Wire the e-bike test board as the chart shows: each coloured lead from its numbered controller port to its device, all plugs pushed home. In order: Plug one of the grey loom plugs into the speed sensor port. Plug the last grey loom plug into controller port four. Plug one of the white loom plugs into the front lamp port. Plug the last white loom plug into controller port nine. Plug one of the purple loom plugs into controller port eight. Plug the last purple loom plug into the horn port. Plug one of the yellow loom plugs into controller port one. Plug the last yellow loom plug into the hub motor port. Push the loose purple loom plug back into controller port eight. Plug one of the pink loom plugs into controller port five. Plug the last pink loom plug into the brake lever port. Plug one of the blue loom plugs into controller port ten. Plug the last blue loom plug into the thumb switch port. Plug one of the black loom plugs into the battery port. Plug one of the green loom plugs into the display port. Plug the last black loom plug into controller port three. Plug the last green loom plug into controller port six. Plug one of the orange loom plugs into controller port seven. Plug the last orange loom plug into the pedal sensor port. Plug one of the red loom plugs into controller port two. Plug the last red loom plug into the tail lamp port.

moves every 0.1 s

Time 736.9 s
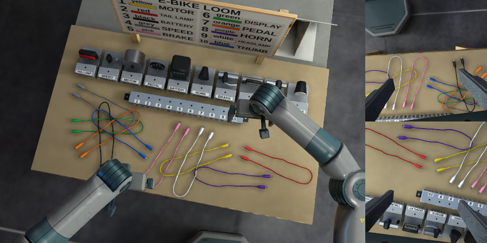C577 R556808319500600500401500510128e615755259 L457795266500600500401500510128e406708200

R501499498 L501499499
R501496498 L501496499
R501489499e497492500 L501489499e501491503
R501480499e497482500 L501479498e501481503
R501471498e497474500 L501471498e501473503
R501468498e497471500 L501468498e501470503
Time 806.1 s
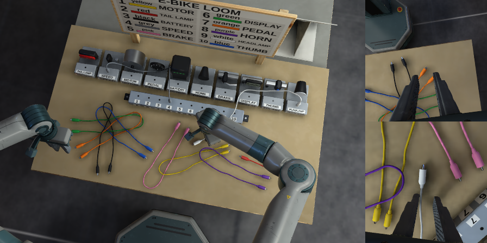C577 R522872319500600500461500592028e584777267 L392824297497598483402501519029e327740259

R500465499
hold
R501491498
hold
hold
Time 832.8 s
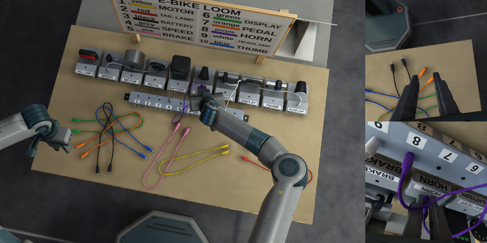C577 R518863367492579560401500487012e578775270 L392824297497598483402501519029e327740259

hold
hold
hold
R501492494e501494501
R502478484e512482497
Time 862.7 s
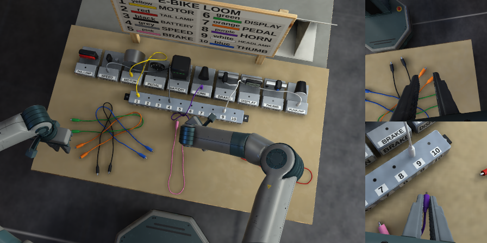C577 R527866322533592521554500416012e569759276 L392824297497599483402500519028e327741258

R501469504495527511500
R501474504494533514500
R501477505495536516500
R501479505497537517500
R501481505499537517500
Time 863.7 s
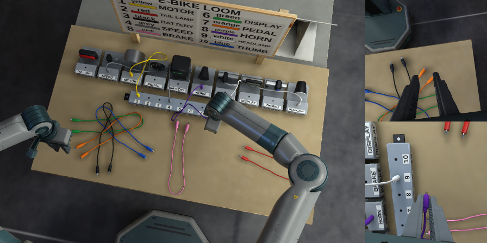C577 R527851327498600501464501407012e585756268 L392824297497599483402500519028e327741258

R502487510509536515500
R502487511510536514500
R501488512512536513500e524500483
R501488513513537512500
R501489514514537511500
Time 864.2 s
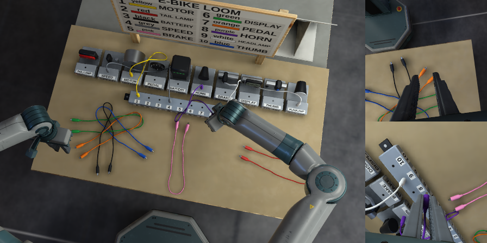C577 R528846333484596523419501441012e596757261 L392824297497599483402500519028e327741258

R501490514515537509500
R502491515516536507500
R502493517517536506500
R502496519517537504500
R502504518517537503500
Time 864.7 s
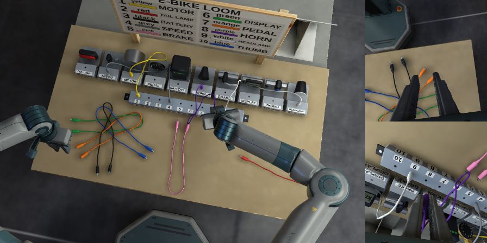C577 R529844340495587549401501488012e599760258 L392824297497599483402500519028e327741258

R502513515517536501500e476531516
R502526512514527500500e476535514
R501537508509517499500e478535511
R502539505e484531506
R501534501502503500500e490525502
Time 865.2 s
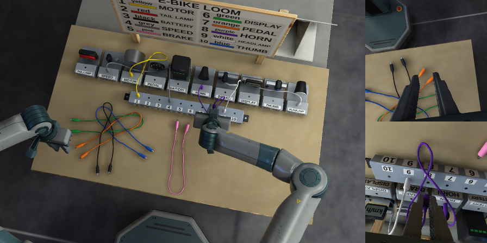C577 R529855345512579560402501518012e591773263 L392824297497599483402500519028e327741258

R502521500
R501511498
hold
hold
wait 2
R500501499
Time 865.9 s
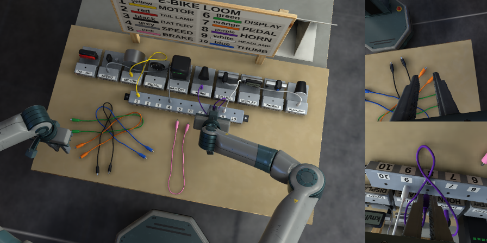C577 R529860345511579560402500518012e590777263 L392824297497599483402500519028e327741258

R500503499
R499506499
R500509499
R500513499
R500515498
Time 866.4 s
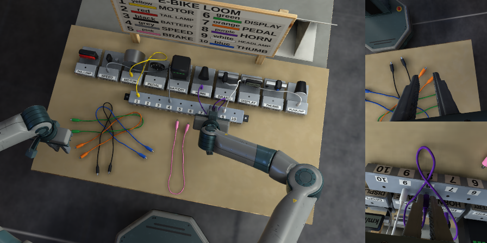C577 R529862345512579561402500519012e589778263 L392824297497599483402500519028e327741258

R500514498
R501511498
R501503499
R501498499
R501497499
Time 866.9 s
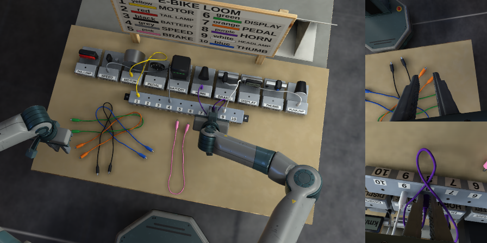C577 R529863345512578561402500519012e589780263 L392824297497599483402500519028e327741258

hold
hold
hold
hold
R500497499500500500516
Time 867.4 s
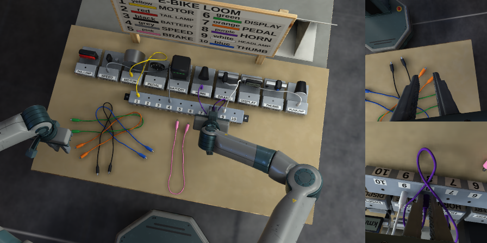C577 R529863345511579560402500518012e589779263 L392824297497599483402500519028e327741258

hold
hold
hold
R501497497
R499485488e504490500
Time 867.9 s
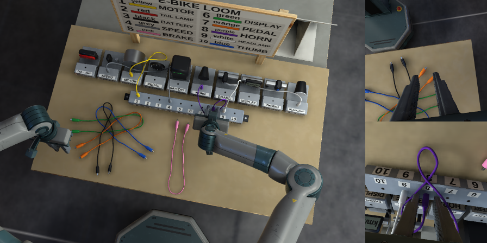C577 R529863344512579560402500518028e589779263 L392824297497599483402500519028e327741258

R497470479e510480498
R494458470499496501500
R492455466496491501500
R492462470491482501500
R491472476487473500500
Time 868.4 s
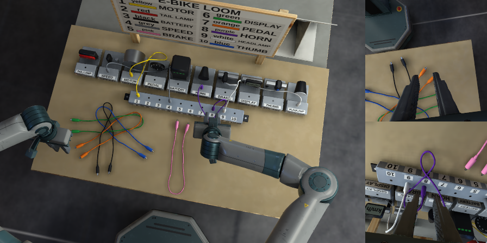C577 R526848333504582557400500507028e596769260 L392824297497599483402500519028e327741258

R492481482484467499500e514462492
R491486484483464498500e508462497
R490488485483464497500
R489490486483464496500
R488492487484464494500
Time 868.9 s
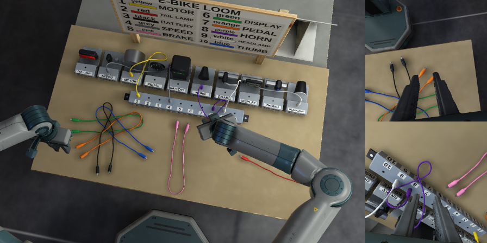C577 R523843328487592536407501463028e599755258 L392824297497599483402500519028e327741258

R487494487484464492500
R487496488486464490500
R487498488487464489500
R487500489488464488500
R488501489489464487500
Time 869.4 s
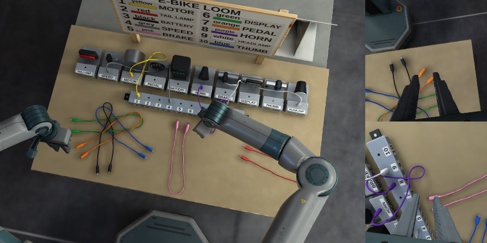C577 R517842323490599508440501420028e589751265 L392824297497599483402500519028e327741258

R488502490491464485500e456496525
R488503491492464484500e455494523
R488503492494464483500e453493522
R488504492496464483500e456496519
R488505492498464483500e456494517
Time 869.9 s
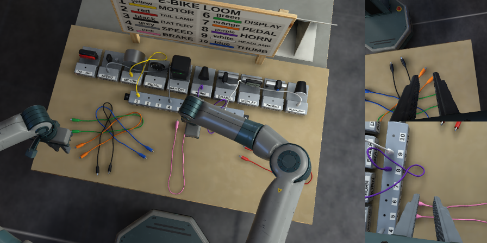C577 R512844320511599499487500401028e572748274 L392824297497599483402500519028e327741258

R489505493500464483500
R489506493501464483500
R489506493503465483500
R488507493505465483500
R488508493506465484500
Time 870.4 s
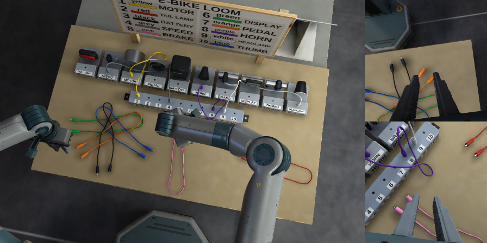C577 R507847318532594513537500407028e557746279 L392824297497599483402500519028e327741258

R487508493508464485500e468493506
R487509493509464486500
R488510494511464487500
R488512494512464487500
R489515495513464489500e488513503
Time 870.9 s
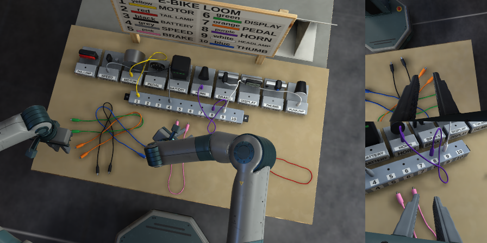C577 R502851316535583544577500437028e546744281 L392824297497599483402500519028e327741258

R490517497514465491500e504533502
R494522500513469493500e521548500
R497524503511474495500e527553497
R500519503508483497500e523542496
Re514524497
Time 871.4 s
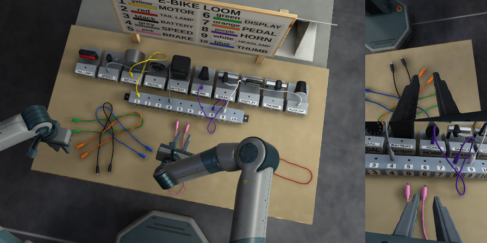C577 R500860317521572566595500469028e551759280 L392824297497599483402500519028e327741258

hold
R500500499501499500500
hold
hold
R504509510e509516497
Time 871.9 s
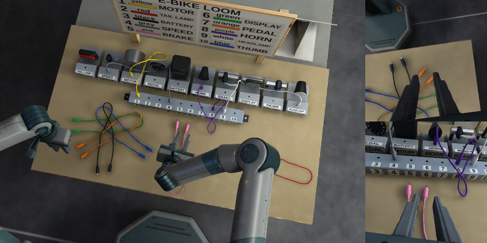C577 R499860317520571568596500471028e553761280 L392824297497599483402500519028e327741258

R506517520e513526495
R508525526e511529495
R508526526e503522497
R505523519501499500500e502520497
R503518511e504521496
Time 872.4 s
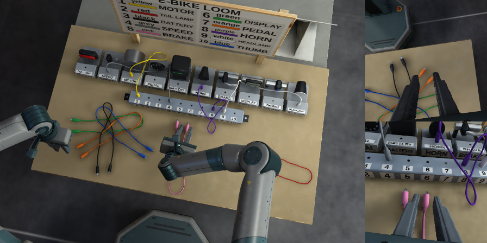C577 R502870326520571568596500471028e556770279 L392824297497599483402500519028e327741258

R502511505
hold
hold
R501500499500500500472
R501500499
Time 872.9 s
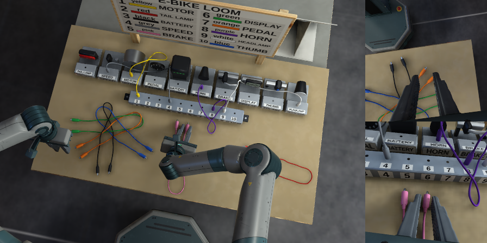C577 R502872327520571568596500472012e557774278 L392824297497599483402500519028e327741258

hold
hold
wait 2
R500487501498504501500
R500475502494509502500
R500467504490518505500
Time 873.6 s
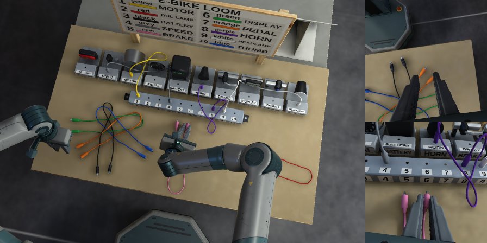C577 R502868328523573564594500466012e557772278 L392824297497599483402500519028e327741258

R500469504485526508500
R499474503482531510500
R498476503482533512500
R498479503483534515500
R499481504484534516500
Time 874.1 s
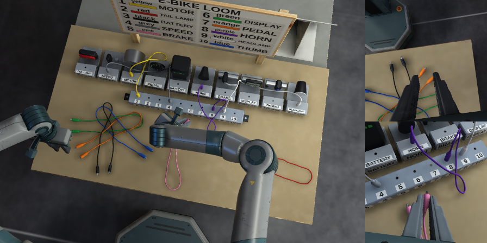C577 R501858330532589532571501430012e554767279 L392824297497599483402500519028e327741258

R499482505486534518500
R499483506488534519500e503503499
R499483506490534520500e506503499
R499484507492534521500
R499485508494534522500
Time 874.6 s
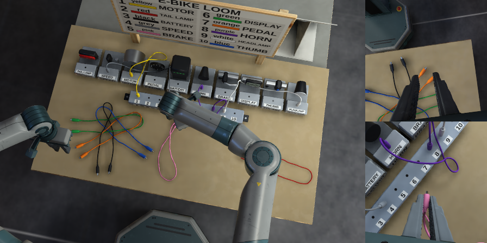C577 R501852333515599505530501405012e557767279 L392824297497599483402500519028e327741258

R499486509496534522500
R499487510498533522500
R498488510500533522500
R498489511502534523500
R498489512504534523500e535514484
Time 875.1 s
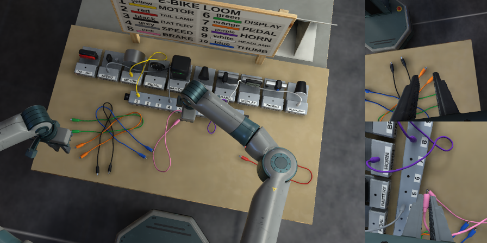C577 R500847337488599502488501401012e568772275 L392824297497599483402500519028e327741258

R498489513506534522500
R498490513508534521500
R497491514510534520500
R497491515512534520500
R497493516514534519500
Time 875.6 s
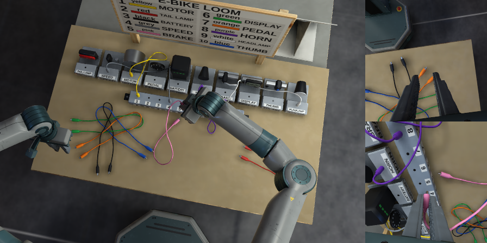C577 R498844344465589528439501421012e583778267 L392824297497599483402500519028e327741258

R496497517516534517500
R496505516518533515500
R495513513518532513500
R495525510515524510500
R496536507510516507500
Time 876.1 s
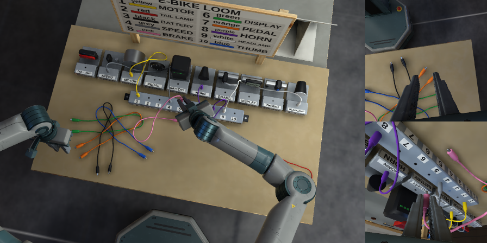C577 R497847349468575558413501451012e587794259 L392824297497599483402500519028e327741258

R499538505
R500533502e491522495
R501521500
hold
hold
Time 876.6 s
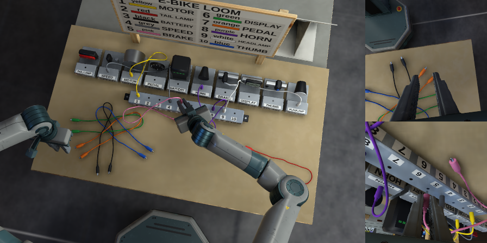C577 R496859351470571564410500457012e584803256 L392824297497599483402500519028e327741258

hold
hold
hold
hold
R500501498
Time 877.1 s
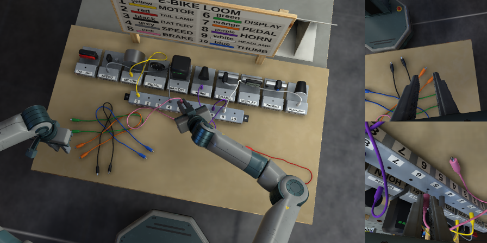C577 R496859351470571564410500457012e584803256 L392824297497599483402500519028e327741258

R500503498
R500506498
R500509499
R500514498
R501518498
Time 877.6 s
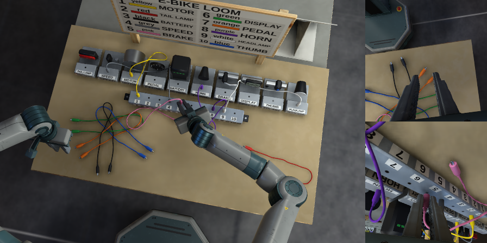C577 R496862351470570564410500457012e584805256 L392824297497599483402500519028e327741258

R501517498
R501514498
R501504498
R501499498
R501497498
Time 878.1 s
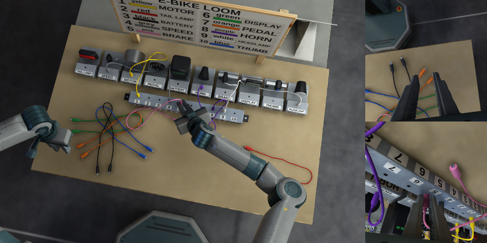C577 R496863351469570565410500457012e583806255 L392824297497599483402500519028e327741258

hold
hold
hold
R501497498500500500516
hold
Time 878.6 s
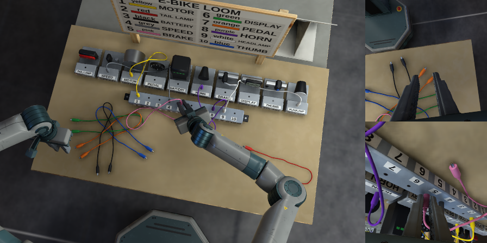C577 R496863351470571564410500457025e583806255 L392824297497599483402500519028e327741258

hold
hold
R503492494 L510501503499498501500
R508479484 L526504511497494501500
R515464473498501499500e524481494 L544508520494488501500
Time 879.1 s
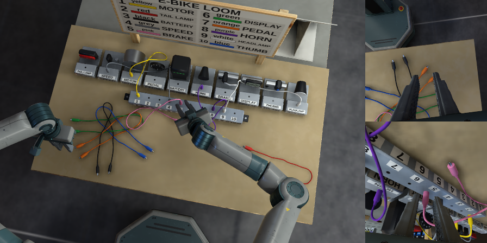C577 R497859348470571564410500457028e585805255 L396825299497598481401500515028e329741261

R524453463496503498500e530472493 L560511527492483501500
R531447456492506497500e532464494 L568513531489479501500
R537446451489508496500e532459494 L573515534488475500500
R543448448486510495500e531456494 L574515534487472498500
R548451447483511494500e530454493 L576515535487470497500
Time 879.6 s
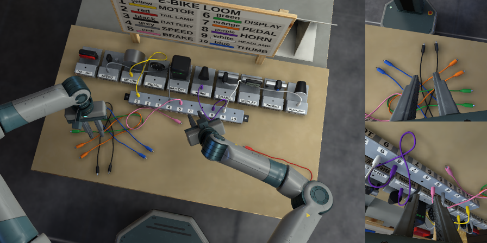C577 R511839331479579557406500466028e598791252 L423831312505594465401499483028e353740284

R553455446481512494500e528455491 L576515535486469495500
R557461444479513494500e528458487 L578515536486467494500
R560469442478513495500e528462482 L578516537486467493500
R563476440477514495500 L578516537487467492500
R565484438476515496500 L578518537488467490500
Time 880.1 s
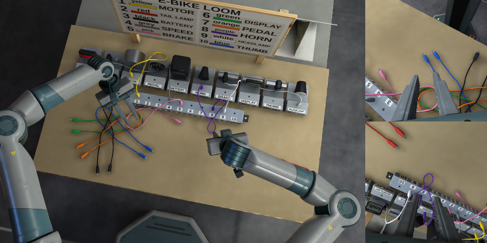C577 R535826309494593535401500484028e611775245 L454838328530584455418499442028e376751298

R565490437476515497500 L578520536490468489500e546543514
R565495437476515498500 L572528531491471489500e543549510
R565498437476514499500 L564539525493474490500e536556504
R565499438477514500500 L549548516494478491500e525557498
R564499438479513501500 L532551507496483493500
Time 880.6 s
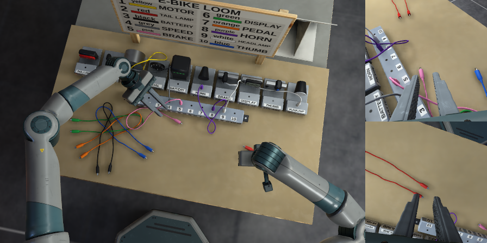C577 R561824285500600505400500504028e624769228 L481852339556573461444499417028e392771302

R562498439481512501500 L516541502498489495500
R561498440482511501500 L506525499
R556498445485509501500
R549499453489507501500
R536499465493504501500
